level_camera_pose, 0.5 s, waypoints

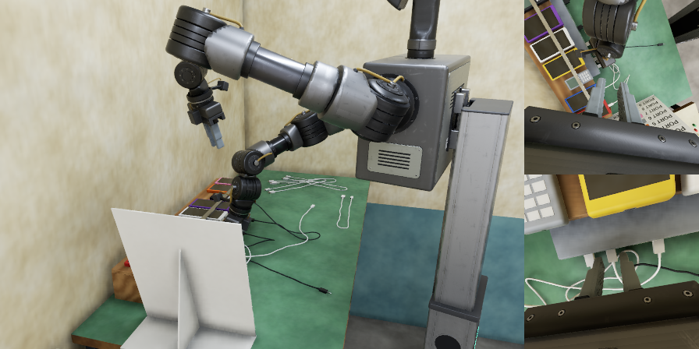R -110 667 1245, -29 95 8, 27 0 96, 24. L -126 310 1166, 26 95 18, 57 0 -82, 20. Base. Camera 732, 0 33 94, 100 0 0
R473667561471595508527500596024 L468578542526595518557500418020 B500500500

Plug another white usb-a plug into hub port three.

R485649571470595508526500597030 L469578542526595518558500418020 B500500501
